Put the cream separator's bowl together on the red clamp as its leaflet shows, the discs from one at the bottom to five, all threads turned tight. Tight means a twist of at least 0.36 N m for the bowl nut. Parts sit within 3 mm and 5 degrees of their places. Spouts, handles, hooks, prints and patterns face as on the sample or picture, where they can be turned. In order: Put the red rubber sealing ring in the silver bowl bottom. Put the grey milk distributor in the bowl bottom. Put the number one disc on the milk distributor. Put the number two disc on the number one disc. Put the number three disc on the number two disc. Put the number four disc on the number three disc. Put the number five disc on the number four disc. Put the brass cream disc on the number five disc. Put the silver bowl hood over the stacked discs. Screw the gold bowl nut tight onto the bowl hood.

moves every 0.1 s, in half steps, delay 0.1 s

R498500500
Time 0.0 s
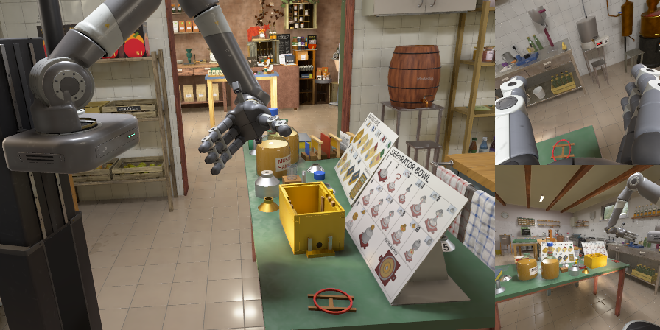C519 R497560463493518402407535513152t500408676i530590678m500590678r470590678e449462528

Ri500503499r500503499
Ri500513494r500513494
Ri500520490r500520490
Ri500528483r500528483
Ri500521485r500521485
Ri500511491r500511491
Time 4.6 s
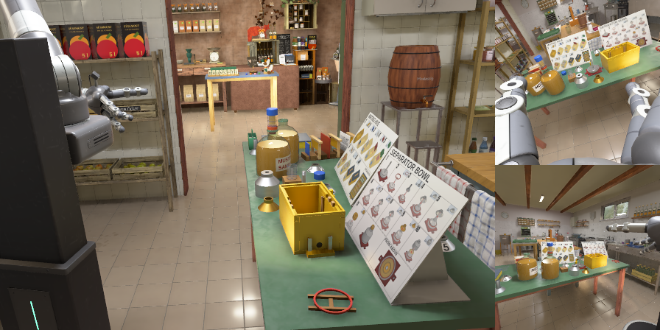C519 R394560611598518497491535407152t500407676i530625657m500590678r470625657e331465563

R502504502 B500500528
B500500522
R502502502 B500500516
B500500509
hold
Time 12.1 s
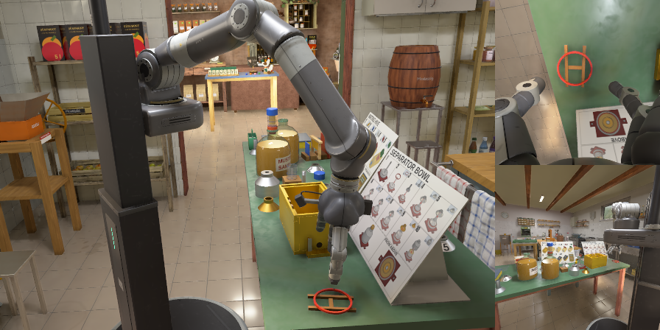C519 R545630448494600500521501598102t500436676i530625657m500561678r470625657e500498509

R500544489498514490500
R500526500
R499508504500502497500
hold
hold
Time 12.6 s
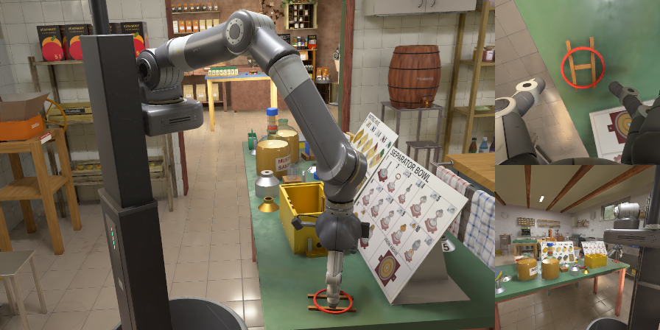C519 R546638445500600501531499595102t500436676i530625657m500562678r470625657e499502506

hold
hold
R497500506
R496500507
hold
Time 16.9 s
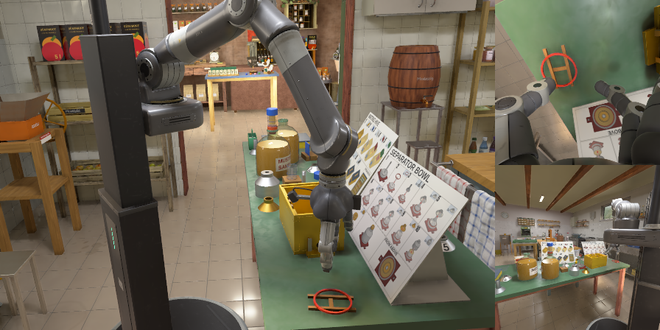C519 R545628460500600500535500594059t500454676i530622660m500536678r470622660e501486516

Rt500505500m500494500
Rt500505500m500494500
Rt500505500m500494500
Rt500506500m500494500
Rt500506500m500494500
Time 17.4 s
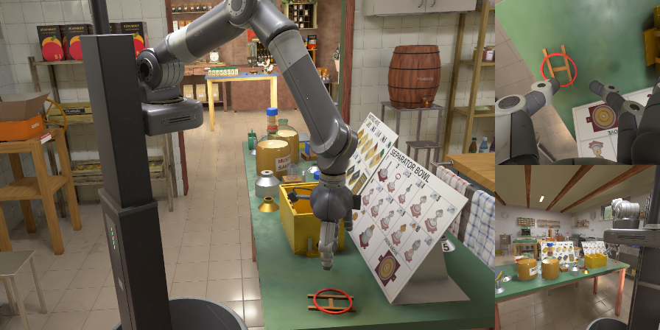C519 R545628460500600500535500594045t500460676i530622660m500528678r470622660e501486516

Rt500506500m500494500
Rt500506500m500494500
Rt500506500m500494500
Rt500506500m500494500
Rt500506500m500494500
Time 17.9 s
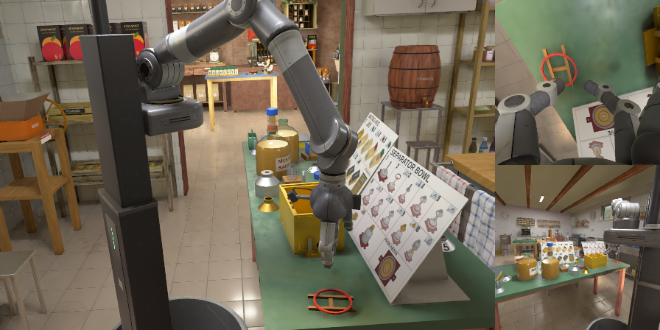C519 R545628460500600500535500594026t500470676i530622660m500519678r470622660e501486516

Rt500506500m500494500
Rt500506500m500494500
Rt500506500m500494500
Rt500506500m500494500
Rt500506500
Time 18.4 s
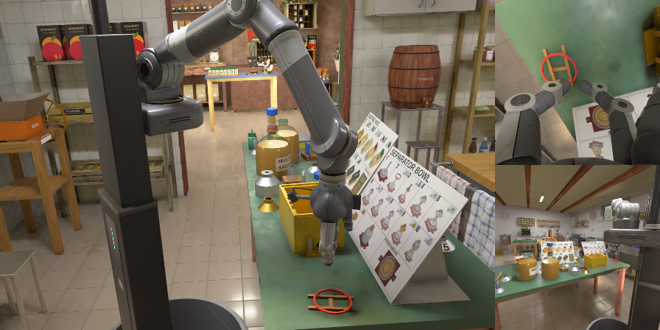C519 R545628460500600500535500594009t500478676i530622660m500510679r470622660e501486516

Rt500503500i500504496m500507500r500504496
R497508492t500493500m500517500
R497516477t500483500m500524500
R498518465500498500500t500476500m500527500
R498512456500496500500t500473500m500527500
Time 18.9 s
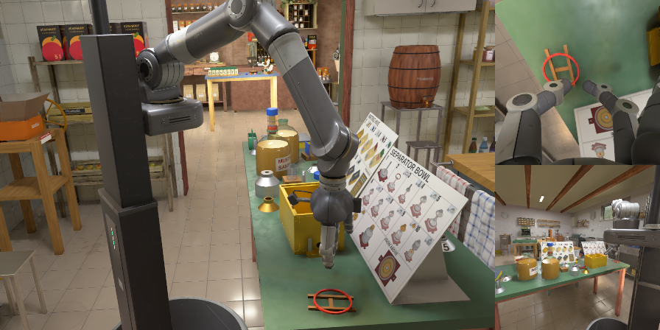C519 R545631456500600500534500594031t500472676i530622659m500526679r470622659e500491513

R496510463499494499500t500472499m500527499
R495514476499494499500t500476499m500523499
R498524487
R498532496500498500500
R499524501t500496500
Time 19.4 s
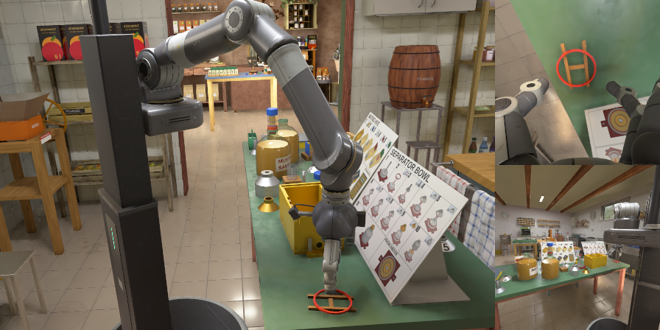C519 R545635448500600500531500595096t500440676i530622659m500559678r470622659e499496509

R497510503
hold
hold
hold
hold
hold
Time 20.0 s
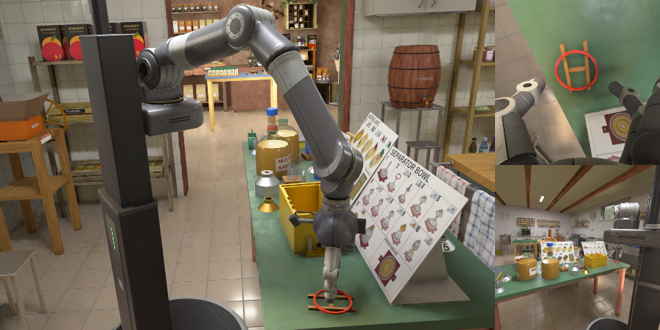C519 R545638448500600500530500595102t500436676i530622659m500561678r470622659e500499508

R496498502
hold
R497500500
hold
hold
R497520503501500499500
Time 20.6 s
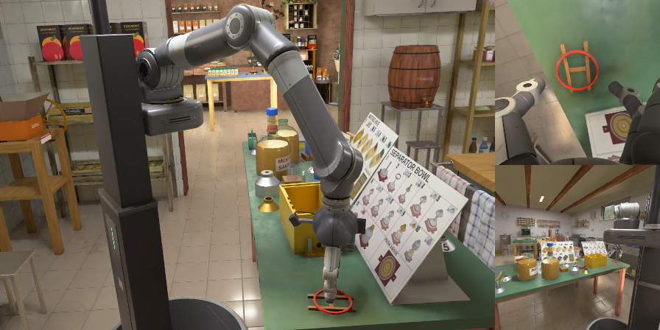C519 R545638448500600500530500595102t500436676i530622659m500561678r470622659e500499508

R497538503503500497500
R497548500
R499548501501500499500
R499544504
R497536503500500500500
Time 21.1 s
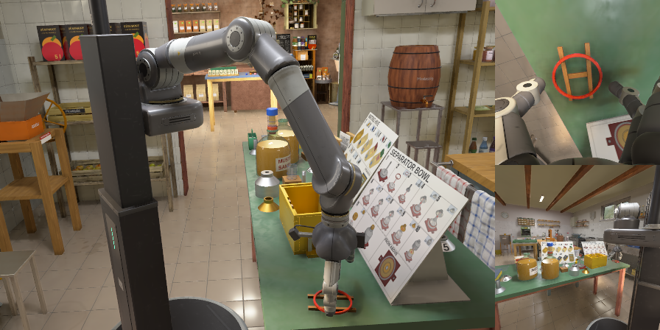C519 R545648448501600502530498595102t500436676i530622659m500561678r470622659e500509504

R497520503
R497506503
hold
hold
Rt500507500i500503497m500495500r500503497
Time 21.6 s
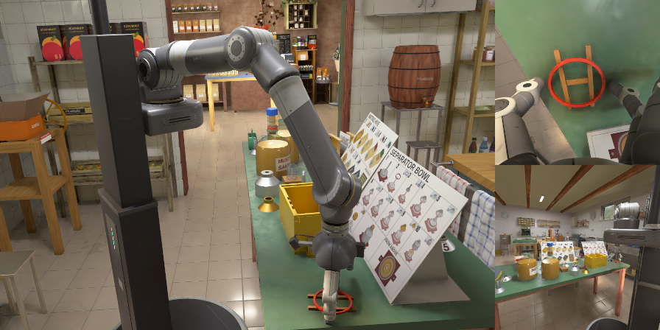C519 R545652448501600501530498595102t500436676i530622659m500561678r470622659e500511504

hold
Rm500495500
Rt500504500i500503497m500495500r500503497
Rm500495500
Rm500495500
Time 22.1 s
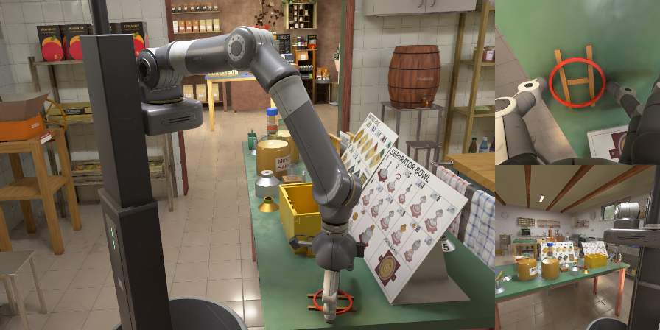C519 R545652448501600501530499595091t500440676i530621660m500554678r470621660e500511504

Rt500504500m500495500
Rm500495500
Rt500501500m500499500
Rt500501500i500502498m500498500r500502498
Rt500503500i500501499m500497500r500501499
Ri500501499r500501499
Ri500501499r500501499
Rm500497500
Rt500503500
hold
Rt500504501m500497500
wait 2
Rt500503500
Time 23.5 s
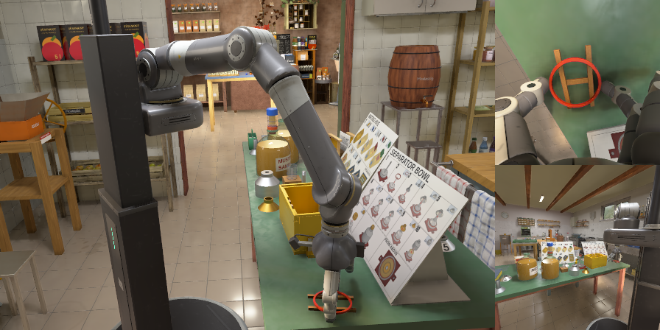C519 R545652448501600501530499595080t500443676i530617663m500547678r470617663e500511504

Rt500503500m500498500
R497500503
R497496503t500503500
R497492503t500503500m500498500
R497484503t500503500
R499474504m500498500
R499454516500502500500t500503500m500497500
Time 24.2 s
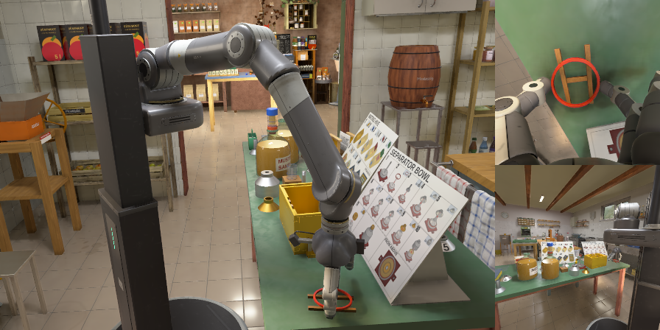C519 R545649448501600502530498595075t500447676i530617663m500545678r470617663e500509504

R498428534500504500500
R498412551500506500500e506434534
R498412562501508501500t500503500m500497500e507434542
R499418571501508501500e504436545
R499422576501508501500
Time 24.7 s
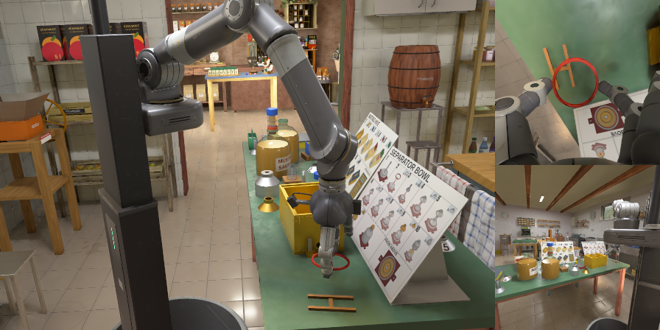C519 R545628460501600502535498594071t500449676i530617663m500543678r470617663e499489513

R499426582501508501500t500503500m500497500
R500434589501510501500
R501442592501512501500
R499448596501512501500t500503499m500497499
R501454600501510501500
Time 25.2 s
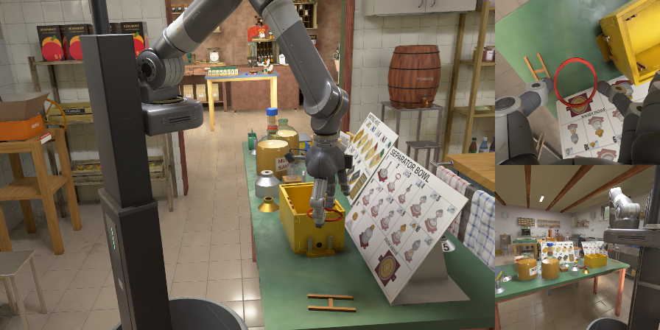C519 R545609483502600502544498590067t500451676i530617663m500541678r470617663e497467530

R501462603501510501500t500503500
R501470606501512501500m500498500
R499478608501512501500m500498500
R501486609501512501500m500497500e507490559
R502492610500512500500t500502500e510494559
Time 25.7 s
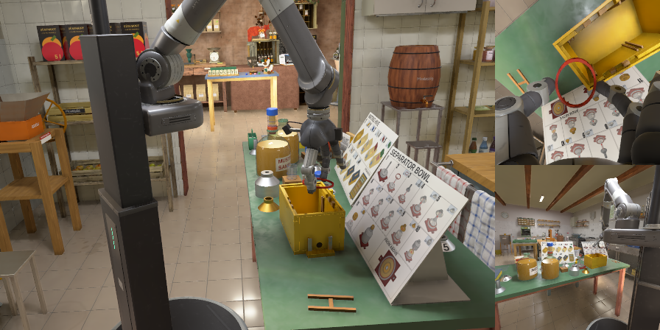C519 R546600512502600502554497584063t500453676i530617663m500539678r470617663e493454549

R501500612499512501500e508498552
R499506610501512501500t500502500e509502548
R499512608501512501500t500502500m500498500e512508548
R501516606501512501500t500502500
R499522605500512500500m500498500
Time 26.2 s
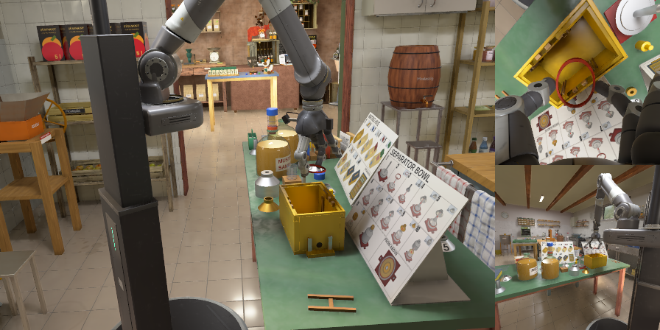C519 R547602546501600501565498576060t500454676i530617663m500537678r470617663e492451571

R499524602501512499500t500502500m500498500
R498528598503512500500
R499532593503512500500t500502500m500498500
R502536590501512499500m500497500
R498538595500512500500t500502500
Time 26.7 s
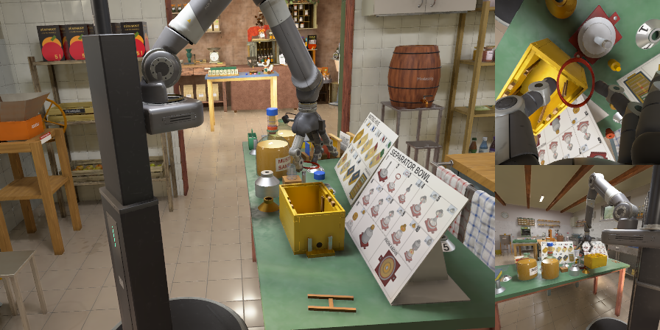C519 R548610574501600502574498568058t500455676i530617663m500536678r470617663e495456585

R498534589499510499500
R499530568500506497500t500503500
R498522537501502499500m500498500
R497508509m500497499
hold
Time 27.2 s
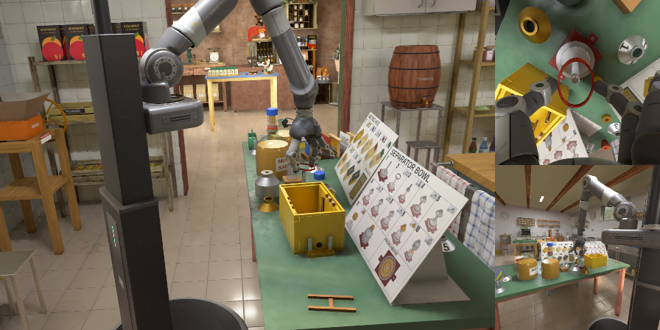C519 R548617590502600501577498564055t500457676i530617663m500535678r470617663e497460595

Rt500502499
R496502502m500498500
R497508500
R496520502499500501500
R497536503497500503500
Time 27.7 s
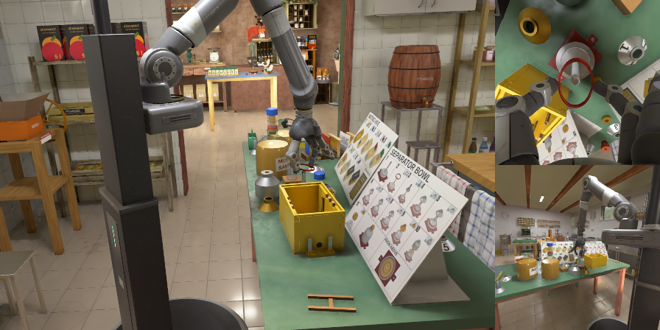C519 R547618590501600501577499564053t500458675i530617664m500534678r470617664e498462596

R497552503m500497500
R497562500
R497566497
R499564499t500504500e538556506
R497560500e534556505
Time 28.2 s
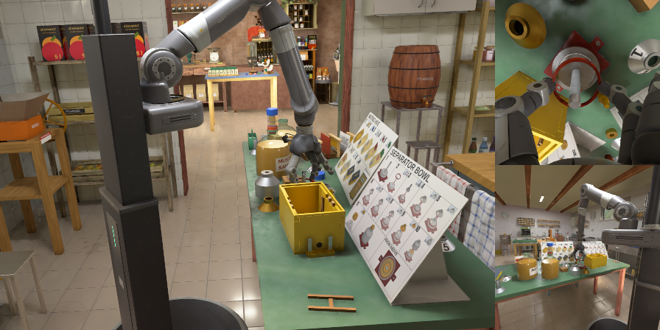C519 R547635590500600500577500564069t500452676i530617664m500544680r470617664e508474596

R497550500e527546504
R497534497
R497518500
hold
hold
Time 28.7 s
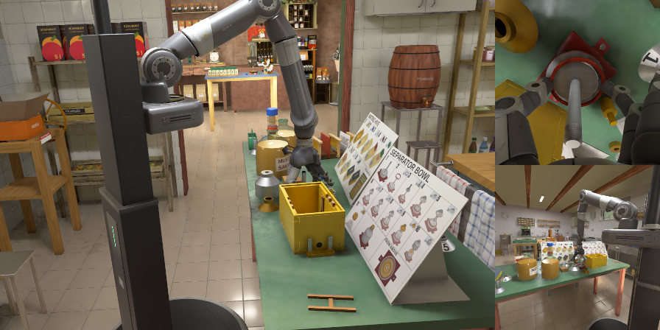C519 R547643590500600500577500564076t500449676i530617664m500548680r470617664e512481595

hold
hold
hold
hold
R498502496
hold
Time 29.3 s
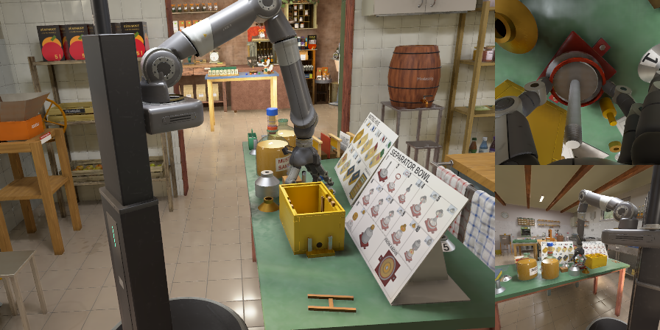C519 R547643590500600500577500564080t500448676i530617664m500551680r470617664e512481595

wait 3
Rt500509500i500502498m500485499r500502498
Rt500503500i500501499m500494500r500501499
Rt500499500i500501500m500499500r500501500
Rt500499500m500501500
Rt500498500m500501500
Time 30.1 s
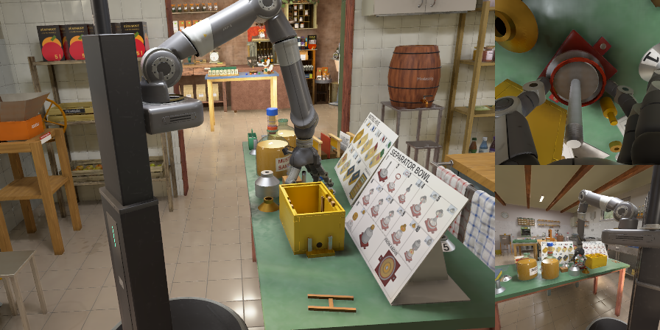C519 R547643590500600500577500564087t500445677i530616665m500555680r470616665e512481595

Rt500497500i500501500m500503500r500501500
Rt500493499i500504497m500505499r500504497
Ri500505496r500505496
Rt500496499i500505495m500502498r500505495
Ri500504496r500504496
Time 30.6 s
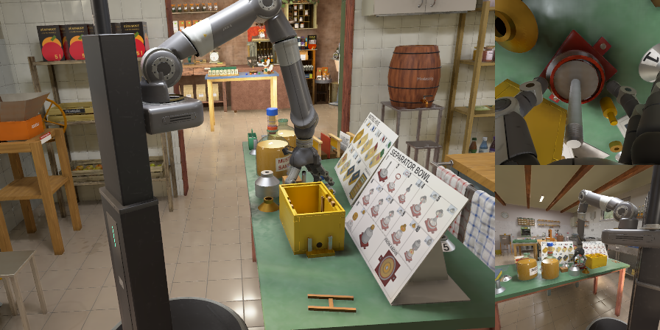C519 R547643590500600500577500564098t500439676i530621661m500560679r470621661e512481595

Ri500504496r500504496
Ri500503497r500503497
hold
Rt500504500i500505495m500496500r500505495
R497494497t500512500i500506495m500488500r500506495
R496490496501500499500m500488500
R497490497t500509500m500488500
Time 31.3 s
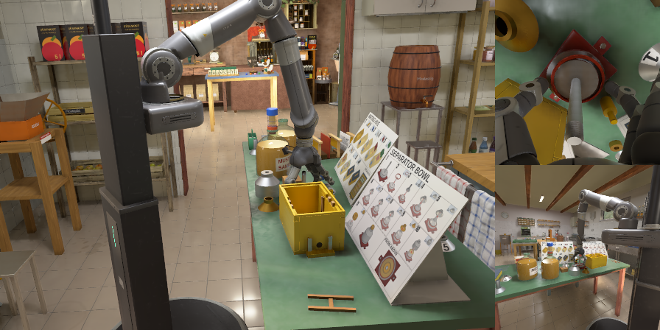C519 R547642590501600500577499564081t500447676i530622659m500550678r470622659e512479594

R497492497t500508500m500495500
Rt500504500m500495500
Rt500504500
Rt500503500m500494499
R497502500t500511499i500497502m500483497r500497502
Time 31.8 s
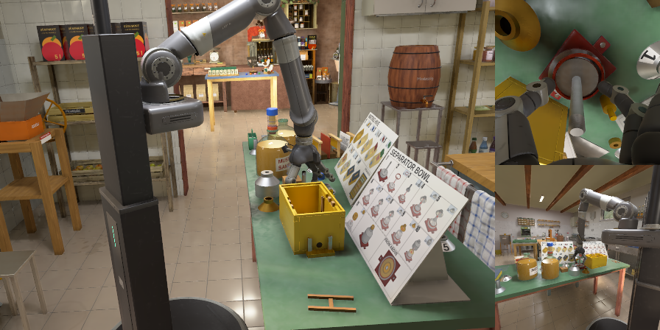C519 R547641589501600500577499564067t500453676i530624657m500543678r470624657e511478594

R497508500t500503500i500500499m500496500r500500499
R497514500t500499500i500502498m500505501r500502498
R499518499t500497501i500503497r500503497
R499516499
Rt500497500i500505496m500507501r500505496
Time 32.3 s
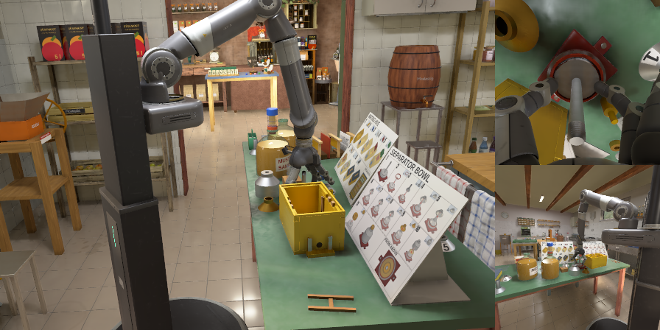C519 R547643590501600500577499564056t500458675i530619662m500537677r470619662e512480594

R499508499t500497501i500503497m500508502r500503497
R499500499t500496501m500509502
R497492500i500505496m500510502r500505496
R497482500t500496501i500505496m500510501r500505496
R497476500t500499500m500505500
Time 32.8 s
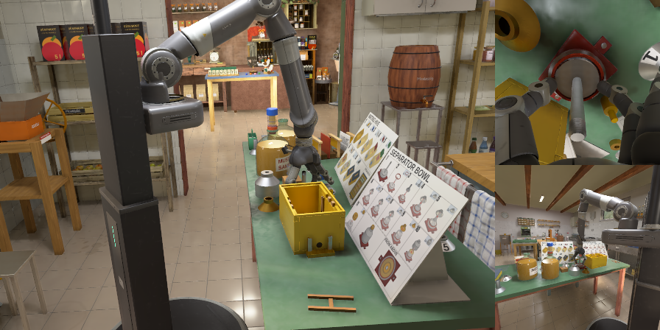C519 R547641590501600500577499564068t500454676i530621660m500546679r470621660e511478594

R499484499i500504497m500498500r500503497
Rt500501500m500496500r500502498
hold
R497502500
Rt500504500m500495500
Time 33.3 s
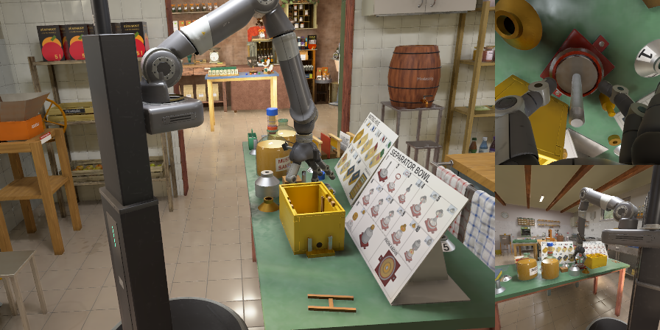C519 R547638589501600500577499564066t500455676i530624658m500544679r470624657e510476594

R497500497500504500500t500512500m500487500
R500500494501508499500t500512499m500487499
R503502489501514499500t500513499m500487499
R504502482501518499500t500513500m500487500
R505500480501518499500t500512500m500488500
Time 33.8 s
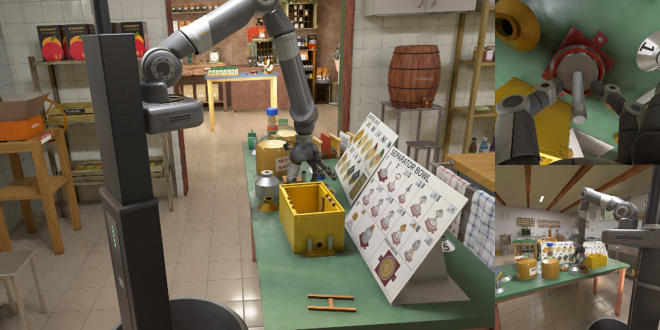C519 R548638588501600501582498557038t500468676i530624658m500529678r470625657e510476593

R502500483501518499500t500502500m500496499
R504502484501518499500t500512496i500498501m500482493r500496504
R504504484501518499500t500502500i500501499m500498500r500500499
R503504486501516499500t500511497i500499500m500486495r500497503
R501504487500514500500t500499502i500504496m500506503r500502498
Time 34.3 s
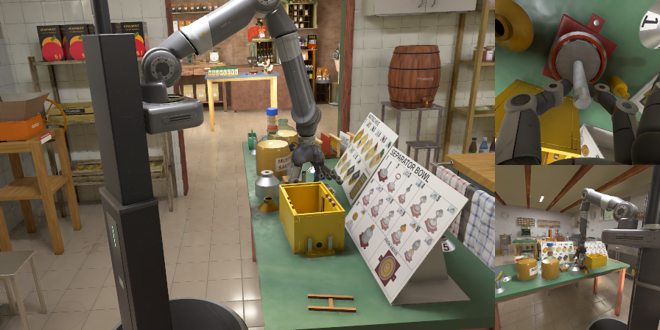C519 R550639583503600502591497541010t500480674i530621661m500513676r470623658e512477589

R500506492499510499500t500505499i500503497m500493498r500499501
R500506494499506499500t500497502i500503497m500508504r500501499
R497506494500504500500t500498501r500504496
R498506496i500503497m500507502r500505496
R497506497501502499500i500507494r500504496
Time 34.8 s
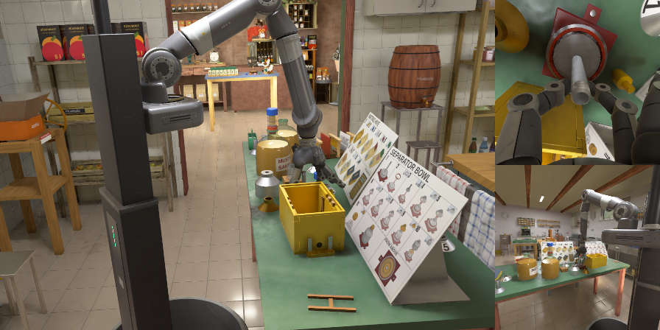C519 R550640581503600501594497535013t500480675i530617663m500517678r470622660e512478589

R497506500r500503497
R497506500i500508493r500501499
R499508499i500503497
R497508497
R498510496
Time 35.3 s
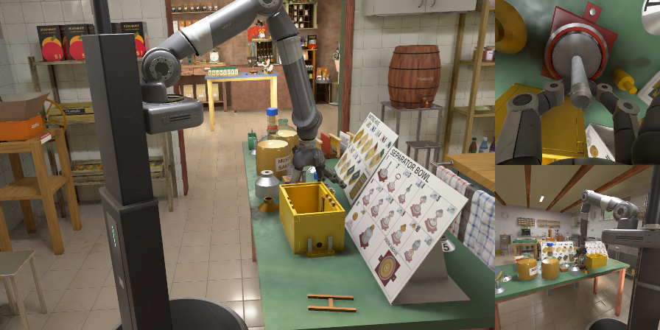C519 R550641581503600502594496534016t500480675i530624657m500518678r470625657e513479588

R500514494
R501516496
R500514497t500498501
Rt500498502
R499506499
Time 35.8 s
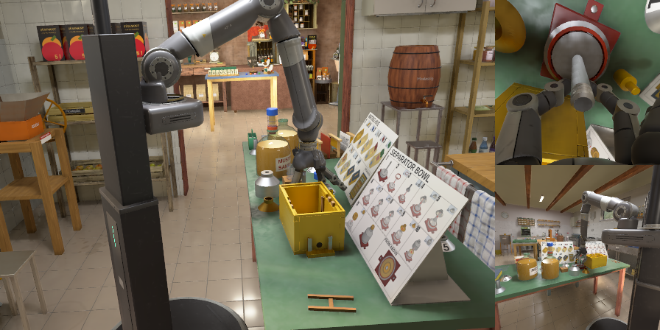C519 R551643580503600502594497534015t500481675i530624657m500518678r470625657e514480587

R499502499
R499494499t500497502
R499486499
R497474500t500499500
R496468502t500501499
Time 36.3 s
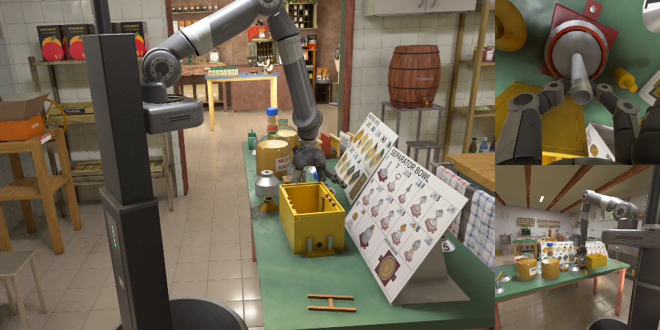C519 R551639580504600502594496534017t500478677i530624657m500518678r470625657e512477587

R496472504
R496480504e489496531
R496492502e495504528
Re500508517
hold
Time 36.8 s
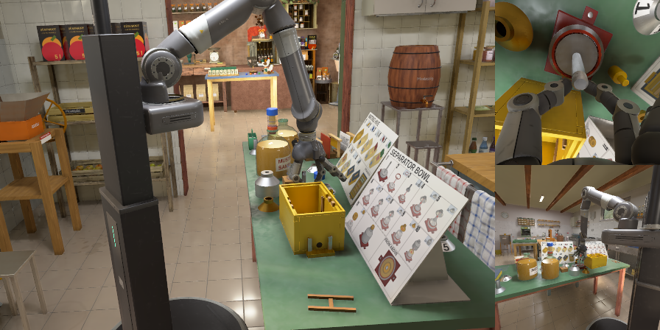C519 R550635581504600502594496535016t500480676i530624657m500518678r470625657e509474590

hold
R497474500t500491500m500509500
R497446500t500488500m500512500
R497426500t500489500
R500416500
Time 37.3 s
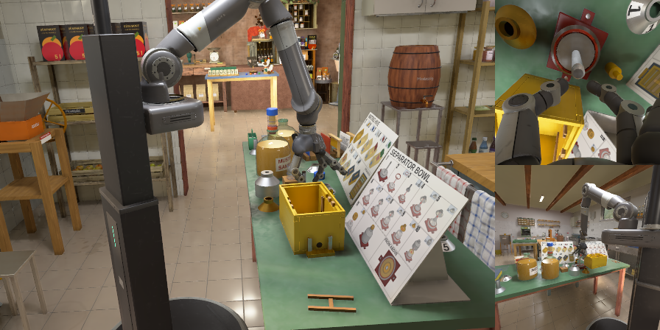C519 R550624581504600502594496535035t500470676i530624657m500528678r470625657e503466592

R509418511501502501500
R519426524503502503500
R528430543504504504500
R531430563507504504500
R527434576507504504500
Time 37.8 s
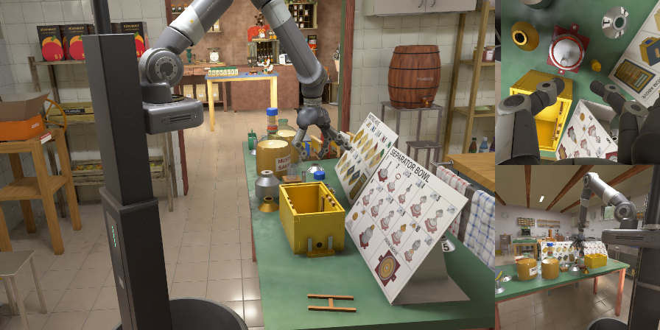C519 R556604589502600505595496532040t500467676i530624657m500530678r470625657e494457596

R522442582507506504500
R515450589509506503500
R512454592509506503500
R506458595509504503500
R502464596509504503500
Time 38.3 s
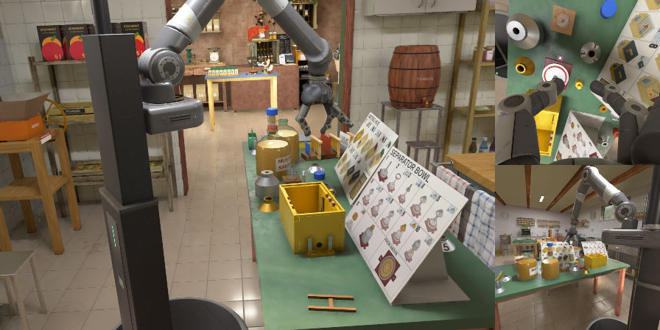C519 R561589613500599512596497527040t500467676i530624657m500530678r470625657e486454603

R498468598509506503500
R495472601509506503500
R491476602509504503500
R488480602510504501500e495518540
R485484602510506501500
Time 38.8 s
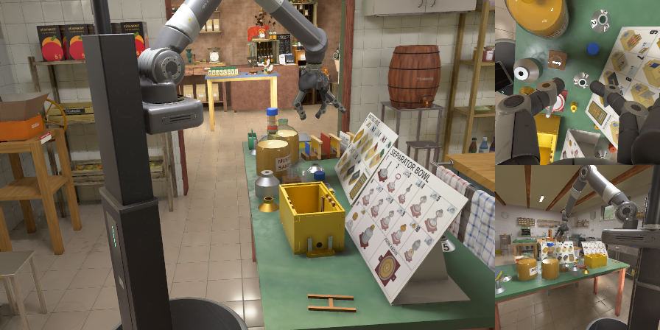C519 R560581641498598519598498522040t500467676i530624657m500530678r470625657e482454610

R482486602510506501500
R481490601510504501500
R478494601509504503500
R475498601507506501500
R474500602508506500500
